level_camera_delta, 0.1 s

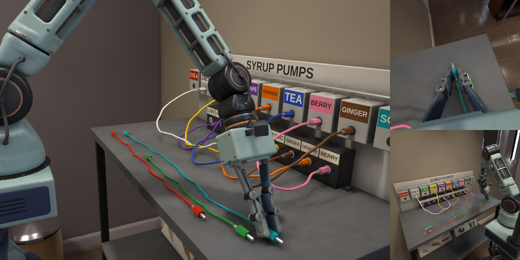R 141 332 554, 25 87 -43, -86 0 -51, 15. Base. Camera 1221, 1 27 96, 100 -2 0

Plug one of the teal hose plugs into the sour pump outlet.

R501473500500492500485 B500500500
